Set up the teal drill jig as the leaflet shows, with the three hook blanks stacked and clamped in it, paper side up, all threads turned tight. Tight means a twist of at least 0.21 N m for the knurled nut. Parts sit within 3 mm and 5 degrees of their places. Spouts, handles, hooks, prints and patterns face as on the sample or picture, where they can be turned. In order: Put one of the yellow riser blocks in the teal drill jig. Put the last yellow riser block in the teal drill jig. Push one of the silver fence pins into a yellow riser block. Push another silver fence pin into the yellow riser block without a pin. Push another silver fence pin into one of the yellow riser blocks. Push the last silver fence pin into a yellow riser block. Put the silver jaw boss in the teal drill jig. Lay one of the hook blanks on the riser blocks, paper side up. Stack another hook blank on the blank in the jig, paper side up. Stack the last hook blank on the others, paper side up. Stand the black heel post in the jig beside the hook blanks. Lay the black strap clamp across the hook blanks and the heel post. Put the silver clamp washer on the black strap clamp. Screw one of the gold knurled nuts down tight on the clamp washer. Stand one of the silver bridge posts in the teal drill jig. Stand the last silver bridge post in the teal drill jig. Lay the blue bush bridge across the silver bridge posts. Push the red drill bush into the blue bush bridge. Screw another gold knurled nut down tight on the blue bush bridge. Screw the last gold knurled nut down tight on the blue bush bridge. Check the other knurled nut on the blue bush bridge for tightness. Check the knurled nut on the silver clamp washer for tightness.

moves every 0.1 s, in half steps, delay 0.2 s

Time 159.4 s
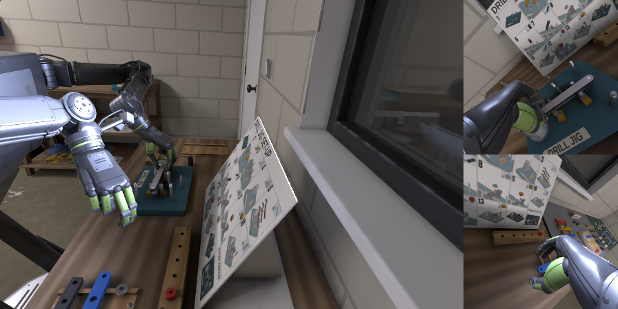C525 R441588362500600500575499433047t515516624i524578625m506578626r490540566l478539559e391528310 L444603439501600500400501501010t515465623i522440625m507440624r490457556l478459551e406542515

L498504501
Lt503468485i498519491
hold
hold
L498500501t501483494i499510497m499508497
Lt500499500i499500500m500501500
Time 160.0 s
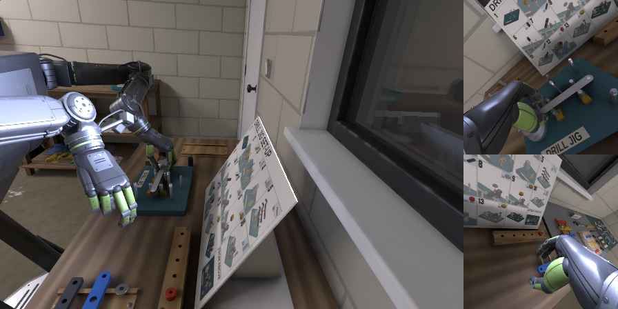C525 R441589362500600500575499433047t515516624i524578625m506578626r490540566l478539559e391528310 L444605439501600500400501501010t515466624i524440625m507441624r490457556l478459551e406542515

Lt500502500i499498500m500498500
Lt500503500i499496500m500496500
L497498503t500509500i500492500m500491500r500501502l500501501
Lt500509500i500492500m500491501r500503503l500502505
L499496503500500500500t500506500i501495500m500495501r500502506
Lt500501500r500501504
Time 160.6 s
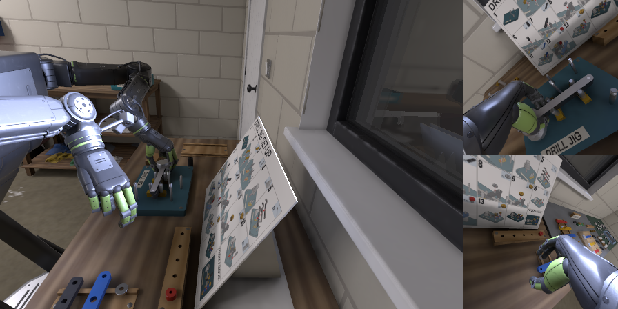C525 R441589362500600500575499433047t515516624i524578625m506578626r490540566l478539559e391528310 L444605439501600500400501501028t515475624i523432625m507431624r490459558l478460553e406542515

L498498501l501500502
Lr500500502l501500502
Lr500500502
Lr500500502l500500502
L498494501r500500502l500500502
L498484501r500500502
L500470506
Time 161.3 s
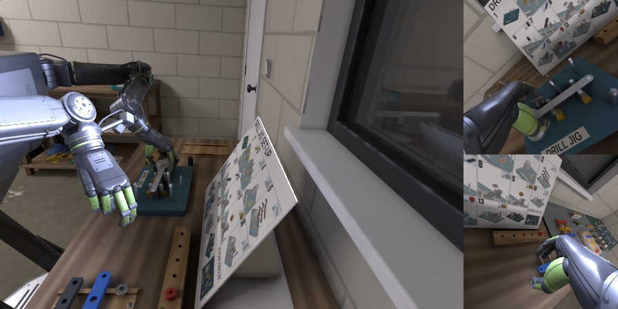C525 R441588362500600500575499433047t515516624i524578625m506578626r490540566l478539559e391528310 L444605439501600500400501501031t515476624i524430625m507430625r490460564l479461558e406542515

L506458517500502500500
L517460538500510500500
L531470566500524500500
L539484584500534500500e446488577
L540494588498536501500e444488572
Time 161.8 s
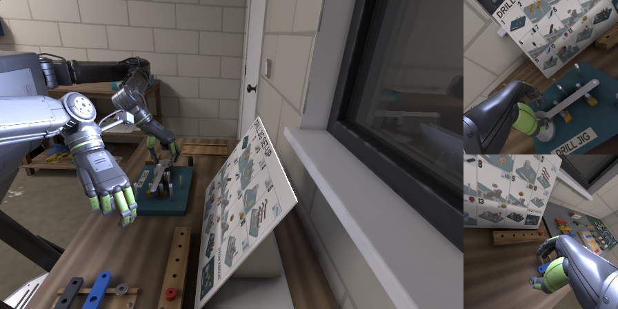C525 R441589362500600500575500433047t515516624i524578625m506578626r490540566l478539559e391528310 L447597445501600500400501507031t515476624i524430625m507430625r490460566l478461559e402538524

L540502586498536501500
L542508585500538500500
L537522576500532500500
L529526560499522498500
L517526538502512499500
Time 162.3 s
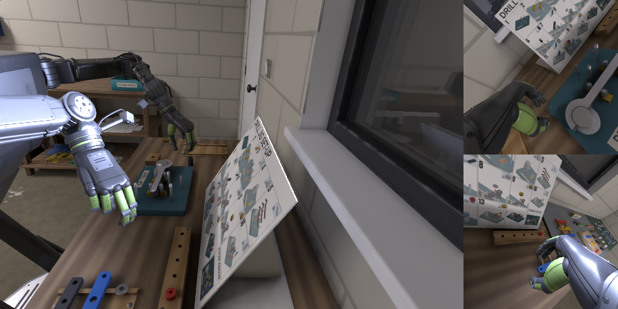C525 R441588362500600500575499433047t515516624i524578625m506578626r490540566l478539559e391528310 L459597468499600499408500539031t515476624i524430625m507430625r490460566l478461559e389538538

L506518517
L499510504
hold
hold
L497498499
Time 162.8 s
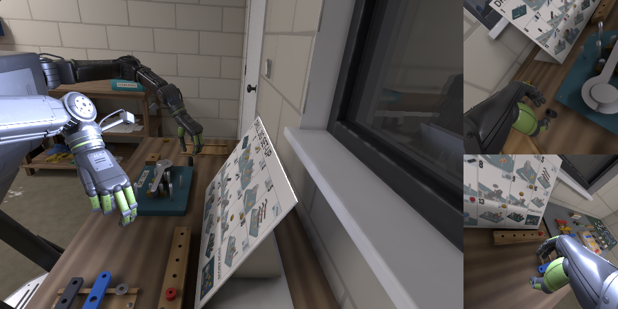C525 R441588362500600500575499433047t515516624i524578625m506578626r490540566l478539559e391528310 L462603474500600500411500546031t515476624i524430625m507430625r490460566l478461559e388540539

hold
hold
hold
L497498499
hold
L497498499
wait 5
L498502501
L500508500
L500520500
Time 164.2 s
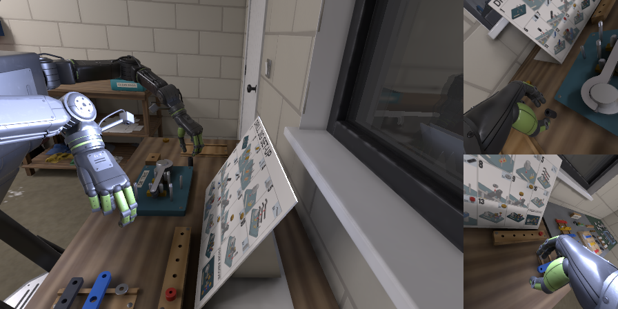C525 R441588362500600500575499433047t515516624i524578625m506578626r490540566l478539559e391528310 L462603474500600500411500546031t515476624i524430625m507430625r490460566l478461559e388540539

L500528500499500498500
L498530501
L498524501
L498516501
L497506499
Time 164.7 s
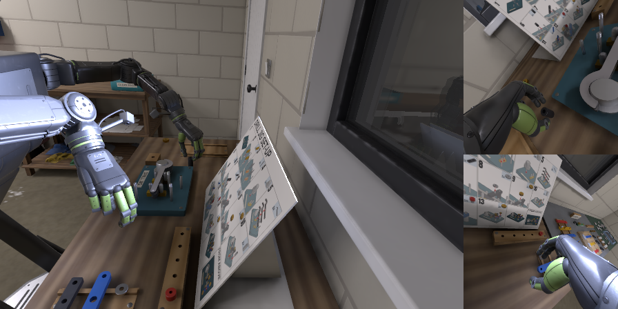C525 R441588362500600500575499433047t515516624i524578625m506578626r490540566l478539559e391528310 L463609474500600500411500546031t515476624i524430625m507430625r490460566l478461559e388544539

hold
hold
L498498501
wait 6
Lt500496500i500505500m500505500
hold
Li500505500m500505500
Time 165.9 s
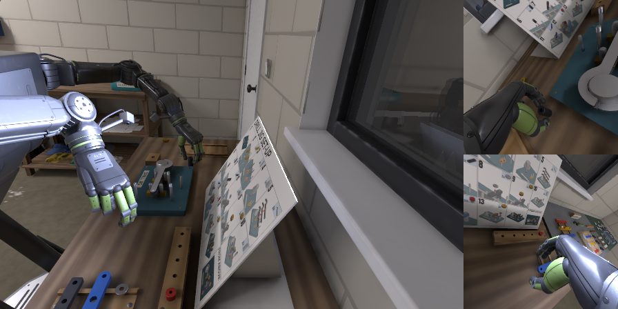C525 R441588362500600500575499433047t515516624i524578625m506578626r490540566l478539559e391528310 L463611474500600500411501546030t515475624i524430625m507430625r490460566l478461559e388544539

Lt500497500i500505500m500505500
Lt500497500i500505500m500505500
Lt500497500i500505500m500505500
Lt500497500i500505500m500505500
Lt500501500i500506500m500501500
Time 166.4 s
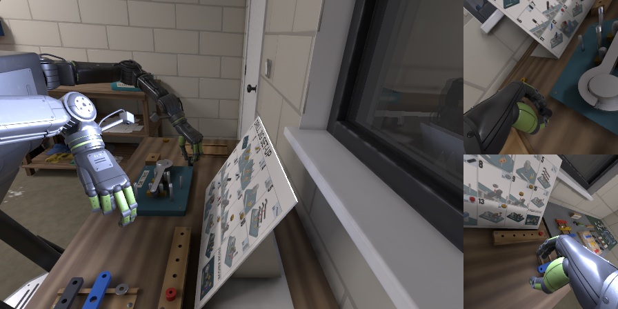C525 R441588362500600500575499433047t515516624i524578625m506578626r490540566l478539559e391528310 L463611474500600500411501546016t515470624i524439625m507439625r490460566l478461559e388544539

Lt500498499i499502499m500501499
Lt501492498i499502498m499503498r500500499l501500499
Lt501488497i499502498m499504498r500500497l501500497
Lt501490498i499504499
L497494499r500500497l501500497
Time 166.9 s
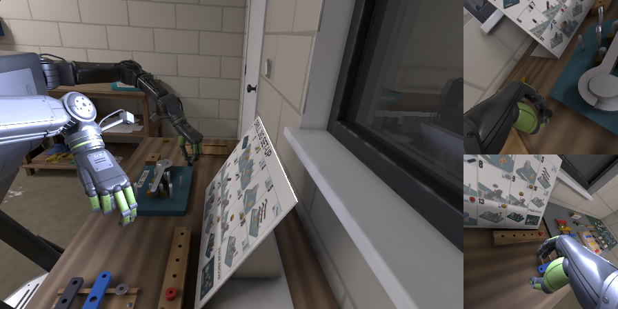C525 R441588362500600500575499433047t515516624i524578625m506578626r490540566l478539559e391528310 L463611474500600500411500546013t515469624i524442625m506441625r490460565l479461559e388544539

L497486499m500505498r500500497
L499474492i499505498l500500498
L499458479r500500497l500500498e510476492
L500448456
L501444428500502500500t500490497i499505498r500499497l500499498
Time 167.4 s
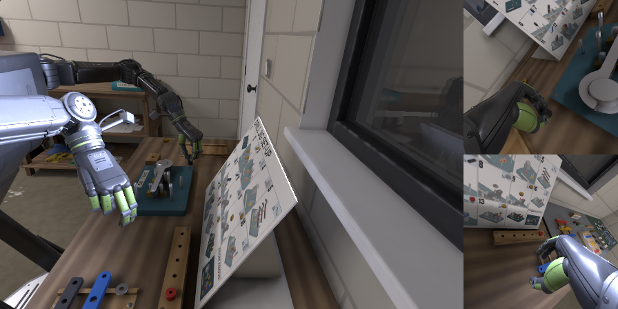C525 R441588362500600500575499433047t515516624i524578625m506578626r490540566l478539559e391528310 L463606472500600500411501546012t515468624i524442625m506442625r490460560l479461554e389542538

L500446407500506500500t500489496i499506498m500505498
L502448400500510500500t501488496m500506498l500499498
L500454401500514500500r499499499l500499499e545474440
L496456402500522500500l500499499
L493466405500526500500i499507498r500498499
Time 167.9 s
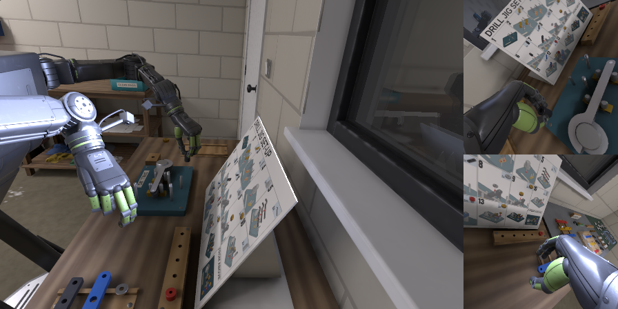C525 R441589362500600500575499433047t515516624i524578625m506578626r490540566l478539559e391528310 L463593449500600500415500552011t515468624i524442625m506441625r490459557l478459552e400536526

L493486411499526498500
L495504428499520498500
L496512451
L497510473498502501500
L497508491
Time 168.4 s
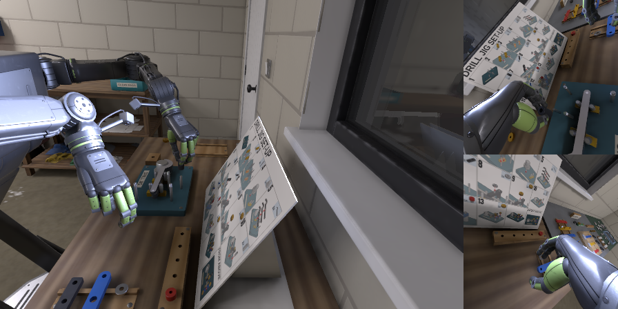C525 R441589362500600500575499433047t515516624i524578625m506578626r490540566l478539559e391528310 L462590428500600500426500567011t515468624i524442625m506442625r490457556l478459551e407535513

L497504499
hold
hold
hold
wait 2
L498496505
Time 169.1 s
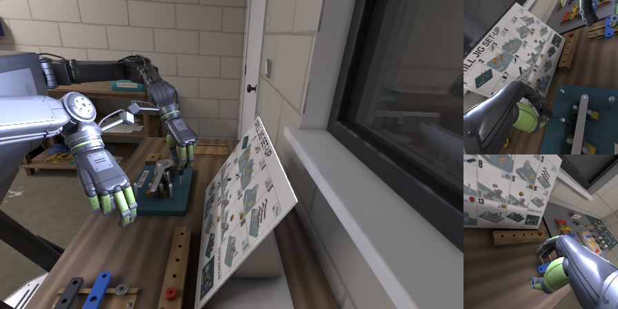C525 R441589362500600500575499433047t515516624i524578625m506578626r490540566l478539559e391528310 L462592425500600499426500567011t515468624i524442625m506442625r490457556l478459551e409537510

hold
hold
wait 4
L497500503499502498500
L497500503499502496500e500494500
L497502503498500494500e499494503
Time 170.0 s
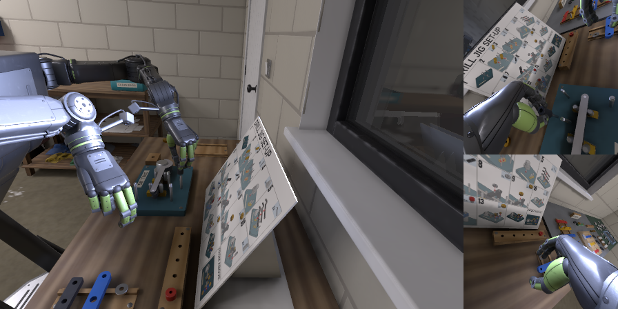C525 R441589362500600500575500433047t515516624i524578625m506578626r490540566l478539559e391528310 L462592426500600499426501568011t515468624i524442625m506442625r490457556l478459551e408537511

L498502501498500494500e499502503
L496506501
L497506503
L499504503
L499504503
